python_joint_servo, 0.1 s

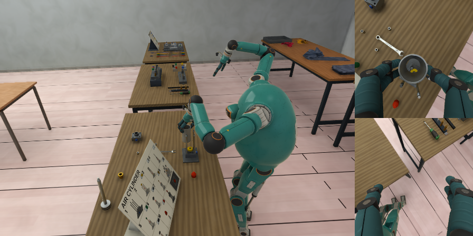R joints 83 125 -45 125 -68 84 -50, 329 -421 344, 41 -8 -91, -18 -98 1, 126, tips 0 -75 146, 12 74 147, -12 74 147. L joints 66 82 -38 131 -89 79 -66, 402 207 195, 30 -26 -92, -66 -75 -1, 47, tips 0 31 145, 12 -33 146, -12 -32 146. Torso joints 480. Base. Camera 69 1298 940, 29 -81 -51, -95 -32 -3
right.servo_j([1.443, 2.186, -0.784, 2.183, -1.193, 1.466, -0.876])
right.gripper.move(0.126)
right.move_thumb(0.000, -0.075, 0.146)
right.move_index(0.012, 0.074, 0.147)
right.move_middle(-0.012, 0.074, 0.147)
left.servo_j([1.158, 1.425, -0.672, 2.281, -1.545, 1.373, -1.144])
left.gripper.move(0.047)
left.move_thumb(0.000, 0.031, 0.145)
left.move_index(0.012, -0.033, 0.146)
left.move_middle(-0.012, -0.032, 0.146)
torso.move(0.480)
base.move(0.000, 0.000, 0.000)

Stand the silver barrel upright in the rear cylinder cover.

right.servo_j([1.442, 2.185, -0.784, 2.183, -1.194, 1.466, -0.876])
left.servo_j([1.173, 1.456, -0.622, 2.249, -1.454, 1.375, -1.250])
left.gripper.move(0.032)
left.move_thumb(0.000, -0.003, 0.131)
left.move_index(0.012, -0.004, 0.138)
left.move_middle(-0.012, -0.004, 0.138)
